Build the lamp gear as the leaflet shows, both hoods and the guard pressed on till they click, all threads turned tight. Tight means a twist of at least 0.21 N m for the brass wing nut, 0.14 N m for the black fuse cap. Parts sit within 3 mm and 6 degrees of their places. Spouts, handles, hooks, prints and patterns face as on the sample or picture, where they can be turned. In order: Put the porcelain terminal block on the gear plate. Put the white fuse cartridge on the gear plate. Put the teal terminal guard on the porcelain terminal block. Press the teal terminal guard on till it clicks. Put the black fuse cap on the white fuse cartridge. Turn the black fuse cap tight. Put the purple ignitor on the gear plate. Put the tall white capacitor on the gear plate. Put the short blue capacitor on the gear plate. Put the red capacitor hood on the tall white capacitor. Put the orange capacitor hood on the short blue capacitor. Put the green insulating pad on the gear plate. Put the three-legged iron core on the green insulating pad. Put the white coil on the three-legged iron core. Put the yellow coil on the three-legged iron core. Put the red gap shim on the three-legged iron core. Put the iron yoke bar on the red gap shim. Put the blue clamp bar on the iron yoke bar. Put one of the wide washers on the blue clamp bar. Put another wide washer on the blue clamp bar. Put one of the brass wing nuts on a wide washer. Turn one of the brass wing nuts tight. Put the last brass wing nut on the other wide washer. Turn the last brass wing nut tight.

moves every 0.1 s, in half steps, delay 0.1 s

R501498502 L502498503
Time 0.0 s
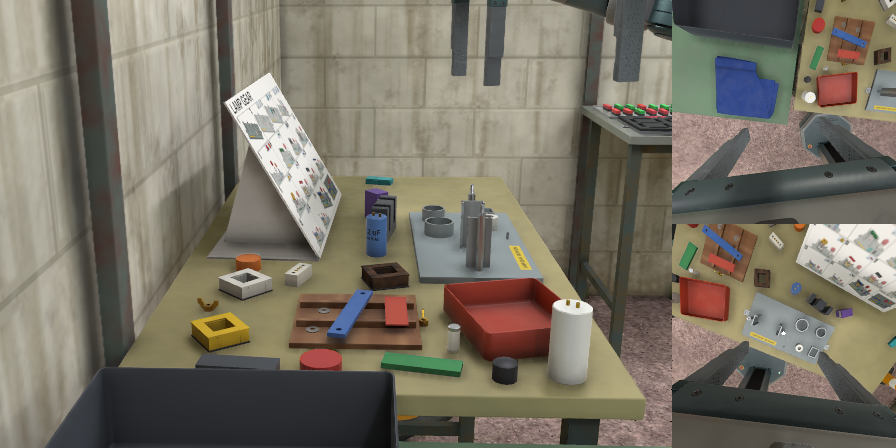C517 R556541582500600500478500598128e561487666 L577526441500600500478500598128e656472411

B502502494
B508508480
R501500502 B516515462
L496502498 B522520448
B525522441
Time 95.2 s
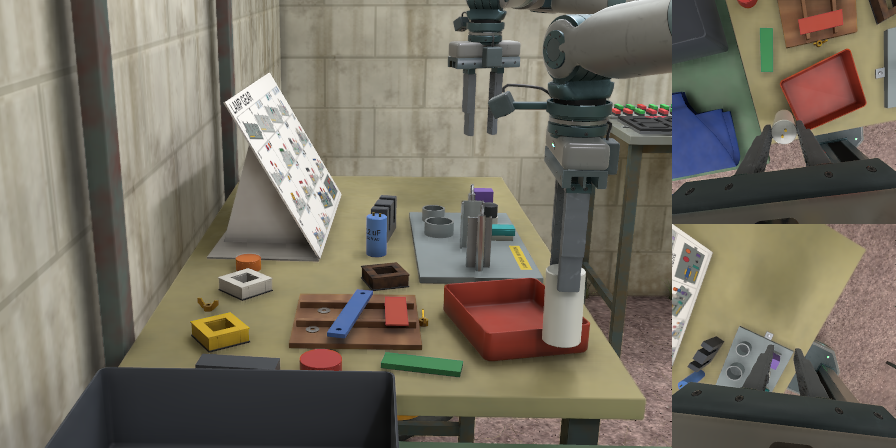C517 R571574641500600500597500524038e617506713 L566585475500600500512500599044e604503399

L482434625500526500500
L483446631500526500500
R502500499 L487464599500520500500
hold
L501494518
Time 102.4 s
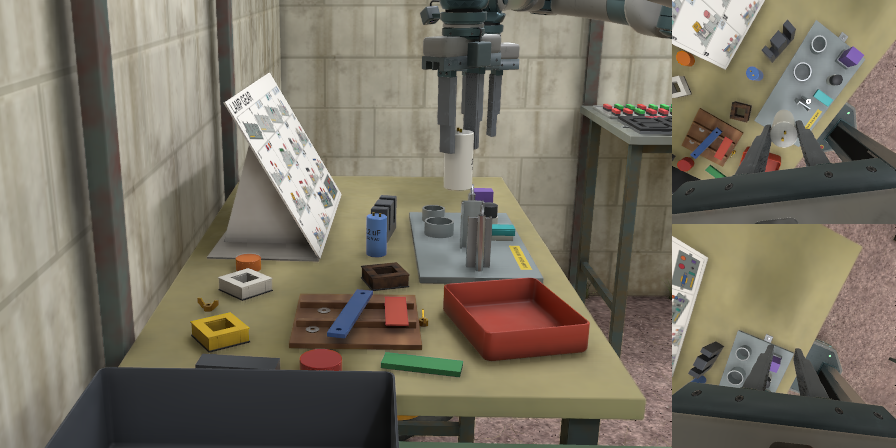C517 R570575642500600500598500522038e618507713 L548568572501600499580500560044e549486491

L488554617502526503500
L496566605502524503500
L501572583501520502500
L503572559501514502500
L503562533501508502500
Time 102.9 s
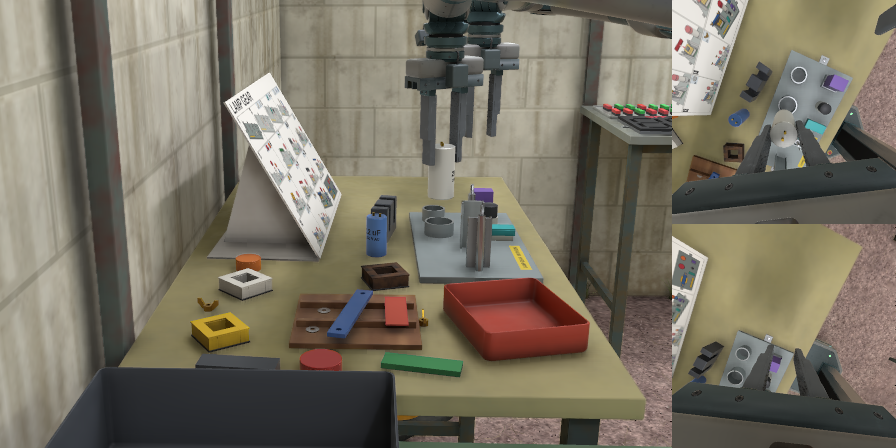C517 R571575643500600500598500522038e618507713 L546579593500600499589500546044e548495510

L501544513
L503528501
hold
hold
L502498499
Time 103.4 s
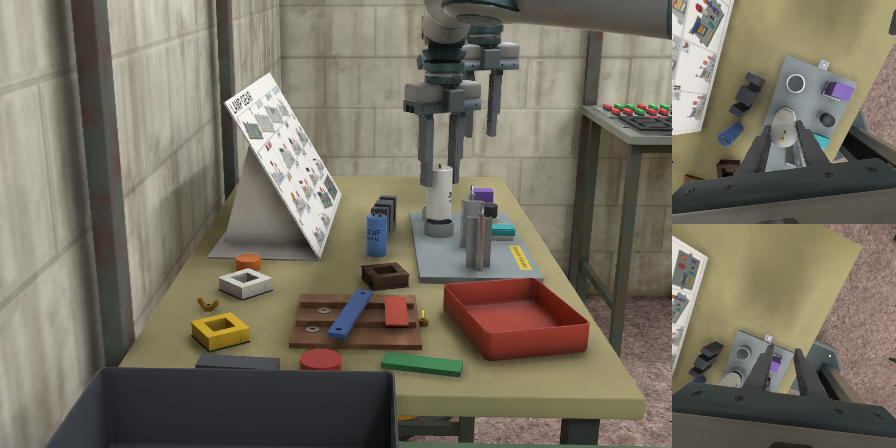C517 R571575642500600500598500522038e618507713 L546588598500600500590500543044e548501515

hold
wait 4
L502496496
hold
L503496493
hold
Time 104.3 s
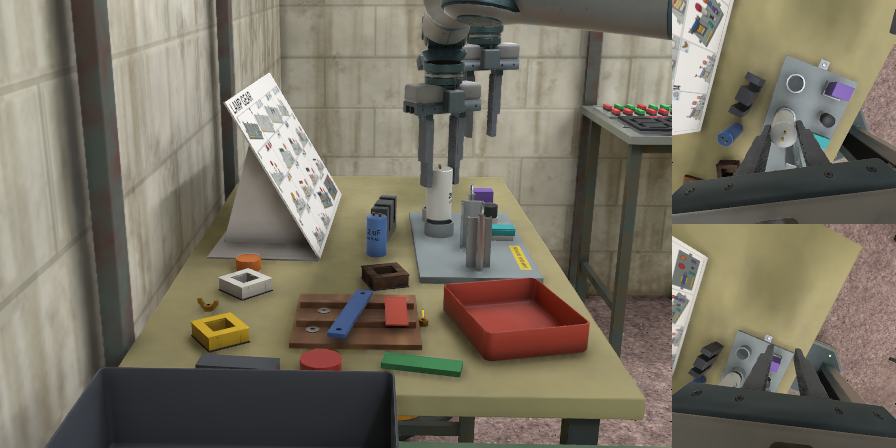C517 R571575642500600500598500522038e618507713 L546588598500600500590500543044e548501515

L502498496
hold
hold
L503498498500502500500
L505500497
L506502499
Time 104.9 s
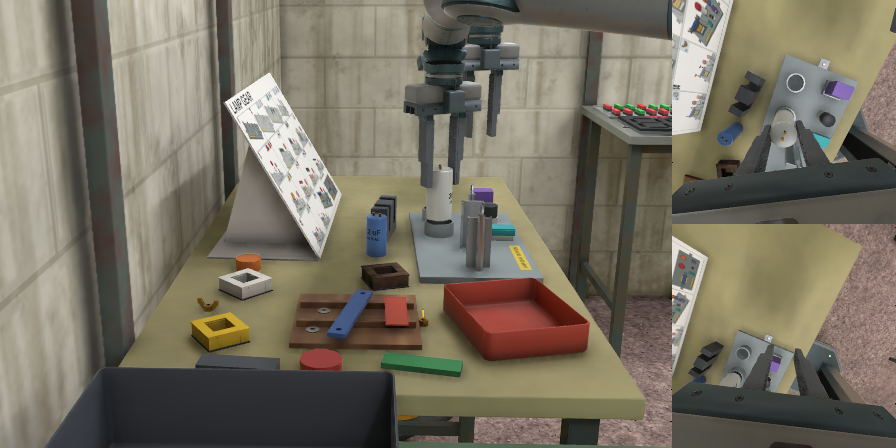C517 R571575642500600500598500522038e618507713 L546588598500600500591500542044e548501515

L503506498
L503508498
L503510498e500506504
L503510498e500506504
L502510499e500508504
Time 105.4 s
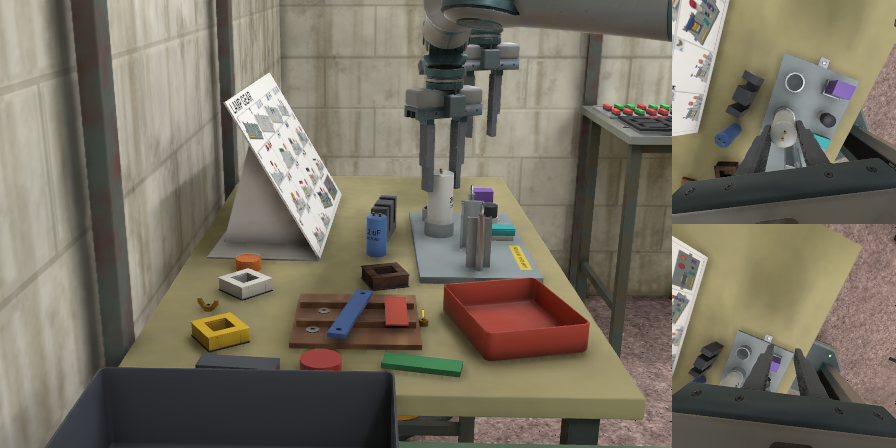C517 R571575642500600500598500522038e618507713 L547591598500600500591500542044e548502515

L501512497e500508504
L501512497
L501512497
L502512499
L503512498
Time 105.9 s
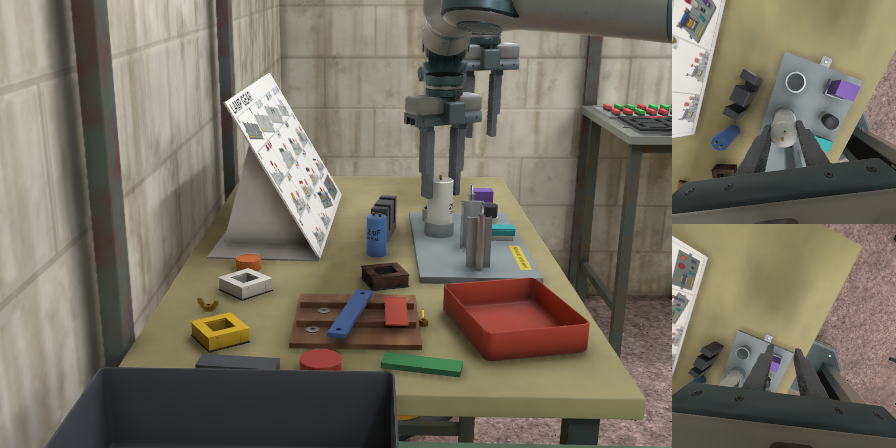C517 R571575642500600500598500522038e618507713 L546594597500600500591500542044e548503515

L503512498
L503510498
hold
hold
hold
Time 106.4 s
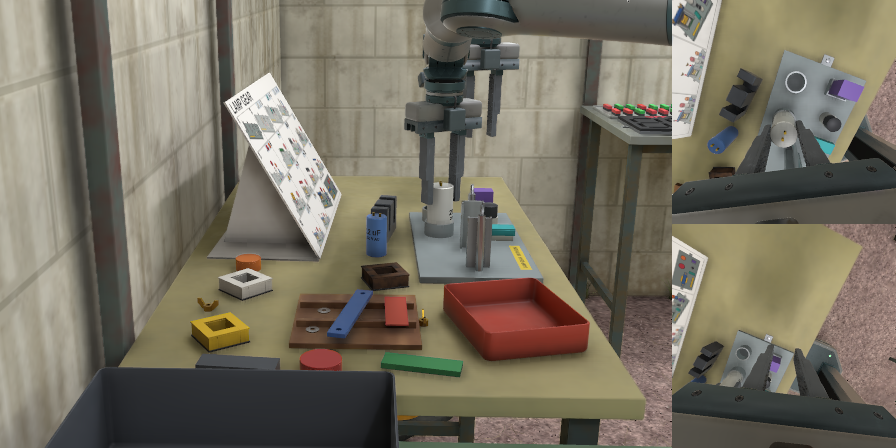C517 R571575642500600500598500522038e618507713 L547596598500600500591500542044e548505516

hold
L502500499500500500511
hold
L501498497
hold
L502494496
L503482498
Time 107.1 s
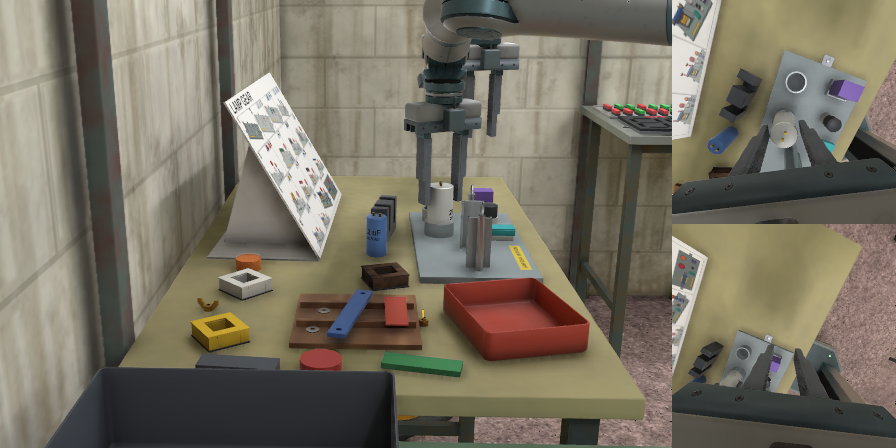C517 R571575642500600500598500522038e618507713 L546596598500600500591500542055e548505516

L503464498
L501444497
R501498497500500500512 L500430496
R492498486 L495434480500496500500
R481500472 L487448459500492500500
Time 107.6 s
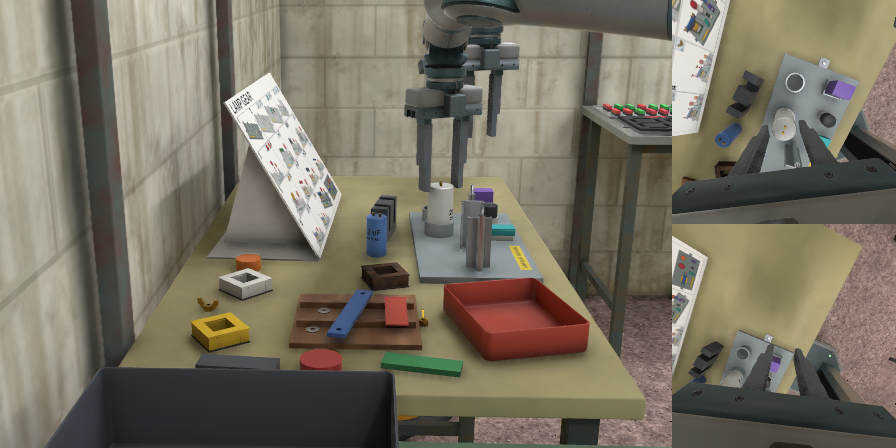C517 R570575642500600500598500522050e617507713 L546587597500600500591500542055e548499514

R463504450 L474470429502484499500
R444506431 L462488402502478499511
R429508412 L452502382500472500500e492496393
R419508400 L449508372500470500500e496498388
R415510394 L449510369500470500500e501496390
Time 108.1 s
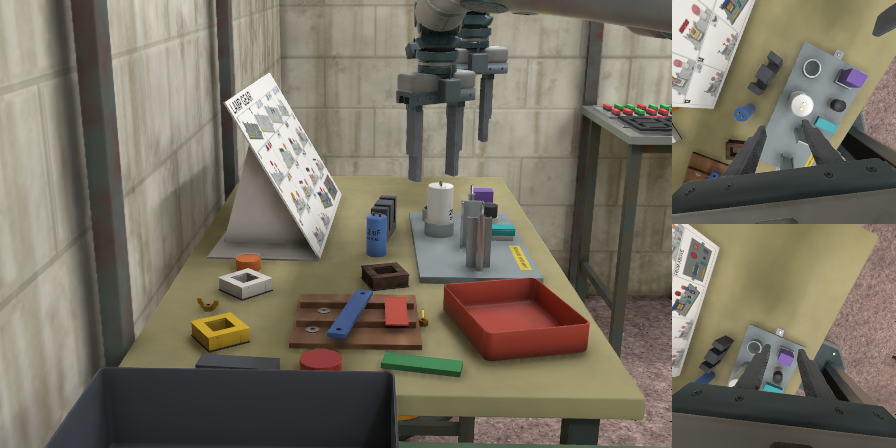C517 R560577630500600500598500522050e598506702 L539583580500600500584500554066e547496494

R414512393 L449510369500470500500e505506385
R412510392 L450512367500468500500e510508389
R411510390 L447514366499468498500
R411510390e405500392 L449516365499468498500
R412512392 L447516366500470500500
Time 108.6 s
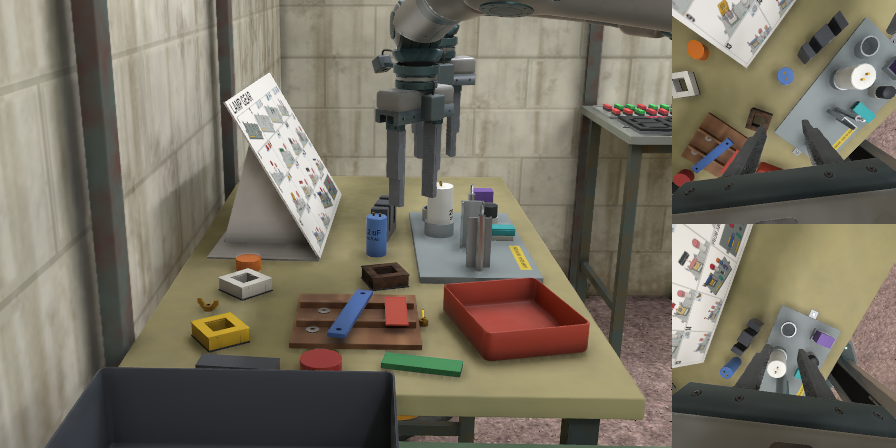C517 R543579610501600500598499521050e579506686 L529585556500600501571500570066e549497475

R413514394 L448516368498470501500
R414514395 L448514368498470501500e529510408
R421518403 L448514368498468501500e529508417
R430522414 L448516368500468500500
R448532438 L448516368500468500500
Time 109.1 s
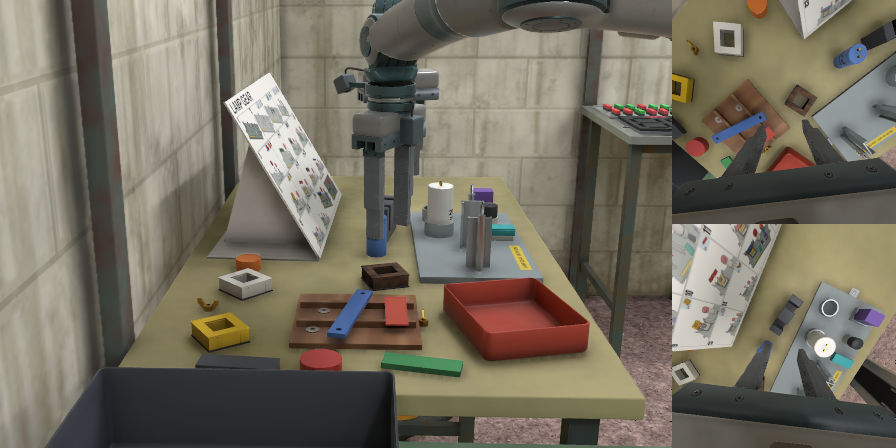C517 R525582588501600500598499522050e563507663 L518589528500600500554500584066e554499453

R466542460 L448516368498470501500
R483542480 L449516369498470501500
R493532492 L450518371498470501500e527516449
R500520500 L449520372498468501500
L448520370498468501500
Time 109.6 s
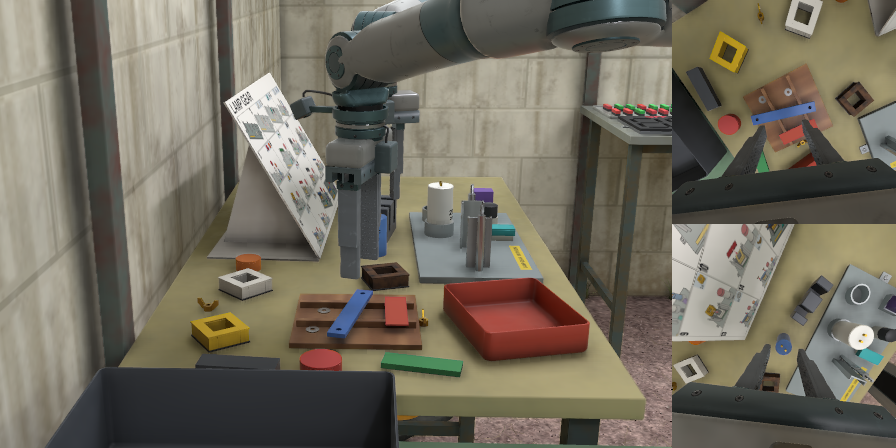C517 R517591579500600500598500521050e558513653 L506593497500600501531499595066e563503436

L451524376500470500500
L456526384500472500500
L466536408498478501500
L476542437498486501500
L487542466498492501500
